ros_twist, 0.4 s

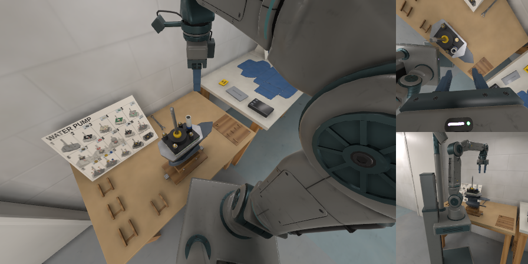R 360 221 490, 0 0 -100, 98 18 0, 49. Base. Head 9 55. Camera -5 161 739, 57 9 -82, 15 -99 0

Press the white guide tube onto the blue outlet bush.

finished: true
